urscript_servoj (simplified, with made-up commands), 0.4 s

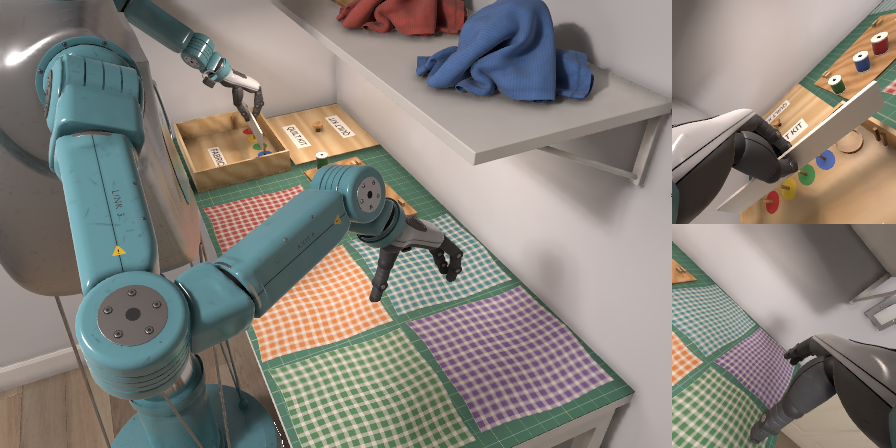R joints -22 67 17 127 50 -62 31, 383 -403 1030, 0 0 -100, 100 0 0, 96, tips 15 -12 123, 21 106 124, 4 106 125. L joints 85 85 -124 101 37 -18 56, 397 477 918, 1 1 -100, -100 2 -1, 0, tips 15 -38 124, 23 -51 126, 5 -53 125. Torso joints 421. Base. Camera 53 -920 1587, 31 74 -59, 91 -41 -4
right: servoj([-0.3760, 1.1754, 0.3013, 2.2081, 0.8739, -1.0902, 0.5410])
right: rq_move(0)
right: set_thumb([0.015, -0.012, 0.123])
right: set_index([0.021, 0.106, 0.124])
right: set_middle([0.004, 0.106, 0.125])
left: servoj([1.4896, 1.4813, -2.1669, 1.7652, 0.6508, -0.3116, 0.9760])
left: rq_move(255)
left: set_thumb([0.015, -0.038, 0.124])
left: set_index([0.023, -0.051, 0.126])
left: set_middle([0.005, -0.053, 0.125])
set_torso([0.421])
set_base([0.000, 0.000, 0.0000])

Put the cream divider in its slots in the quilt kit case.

left: servoj([1.4589, 1.4873, -2.1958, 1.6955, 0.6877, -0.2178, 0.9214])
left: set_thumb([0.019, -0.058, 0.116])
left: set_index([0.020, -0.038, 0.120])
left: set_middle([0.005, -0.046, 0.122])
